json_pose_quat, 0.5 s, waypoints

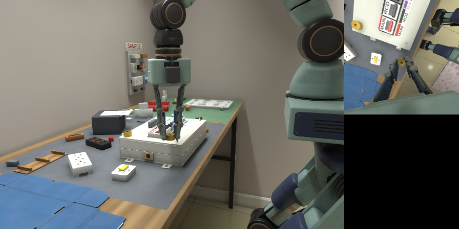R 379 210 898, 0 1 -100, -82 -57 0, 23. Base. Camera 140 797 1093, 36 -90 -23, -93 -36 -2
{"arm": {"position": [0.379, 0.210, 0.898], "rotation": [0.002, -0.887, 0.462, 0.003], "gripper": 0.023}, "base": [0.000, 0.000, 0.000]}

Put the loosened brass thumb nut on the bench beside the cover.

{"arm": {"position": [0.379, 0.227, 0.858], "rotation": [-0.001, -0.545, 0.839, 0.002], "gripper": 0.012}}
